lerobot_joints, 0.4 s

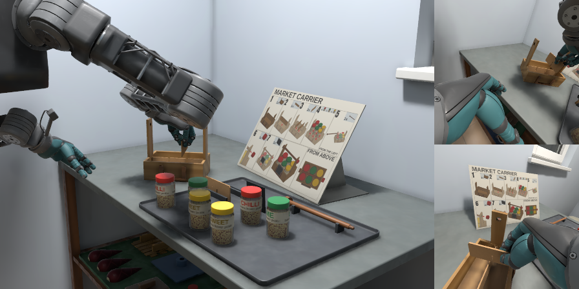R joints 46 43 -77 121 10 -102 139, 488 -172 124, 39 17 -90, 46 -89 4, 0, tips 15 38 124, 24 51 126, 6 53 125, -10 43 56. L joints -2 16 -90 122 -51 -98 141, 193 -81 84, 40 -56 -72, -71 -69 15, 96, tips 15 12 123, 21 -106 124, 4 -106 125, -13 -107 122. Torso joints 431. Base. Camera -543 -1119 474, 76 60 -25, 62 -78 0
{"right_j1.pos": 45.6, "right_j2.pos": 43.4, "right_j3.pos": -76.9, "right_j4.pos": 120.7, "right_j5.pos": 9.5, "right_j6.pos": -102.3, "right_j7.pos": 139.3, "right_grip.pos": 0, "right_thumb_x.pos": 15.1, "right_thumb_y.pos": 38.3, "right_thumb_z.pos": 124.0, "right_index_x.pos": 23.8, "right_index_y.pos": 51.2, "right_index_z.pos": 125.7, "right_middle_x.pos": 6.1, "right_middle_y.pos": 52.9, "right_middle_z.pos": 125.0, "right_ring_x.pos": -10.1, "right_ring_y.pos": 43.0, "right_ring_z.pos": 55.8, "left_j1.pos": -2.1, "left_j2.pos": 16.1, "left_j3.pos": -89.7, "left_j4.pos": 122.0, "left_j5.pos": -50.9, "left_j6.pos": -98.2, "left_j7.pos": 140.6, "left_grip.pos": 100, "left_thumb_x.pos": 15.0, "left_thumb_y.pos": 12.0, "left_thumb_z.pos": 123.1, "left_index_x.pos": 21.1, "left_index_y.pos": -105.7, "left_index_z.pos": 124.2, "left_middle_x.pos": 4.0, "left_middle_y.pos": -106.2, "left_middle_z.pos": 125.3, "left_ring_x.pos": -12.6, "left_ring_y.pos": -106.9, "left_ring_z.pos": 121.5, "t1.pos": 430.7, "forward.pos": 0.0, "left.pos": 0.0, "turn_left.pos": 0.0}

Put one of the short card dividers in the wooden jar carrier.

{"right_j1.pos": 45.4, "right_j2.pos": 40.7, "right_j3.pos": -76.6, "right_j4.pos": 117.0, "right_j5.pos": 9.1, "right_j6.pos": -102.9, "right_j7.pos": 140.4, "right_grip.pos": 0, "right_thumb_x.pos": 16.4, "right_thumb_y.pos": 48.7, "right_thumb_z.pos": 120.7, "right_index_x.pos": 22.4, "right_index_y.pos": 46.1, "right_index_z.pos": 123.6, "right_middle_x.pos": 6.0, "right_middle_y.pos": 49.3, "right_middle_z.pos": 123.1, "right_ring_x.pos": -10.1, "right_ring_y.pos": 43.0, "right_ring_z.pos": 55.7, "left_j1.pos": -2.1, "left_j2.pos": 16.2, "left_j3.pos": -89.7, "left_j4.pos": 122.1, "left_j5.pos": -50.8, "left_j6.pos": -98.1, "left_j7.pos": 140.6, "left_grip.pos": 100, "left_thumb_x.pos": 15.0, "left_thumb_y.pos": 12.0, "left_thumb_z.pos": 123.1, "left_index_x.pos": 21.1, "left_index_y.pos": -105.6, "left_index_z.pos": 124.2, "left_middle_x.pos": 4.0, "left_middle_y.pos": -106.2, "left_middle_z.pos": 125.3, "left_ring_x.pos": -12.6, "left_ring_y.pos": -106.9, "left_ring_z.pos": 121.5, "t1.pos": 430.7, "forward.pos": 0.1, "left.pos": 0.0, "turn_left.pos": 0.0}
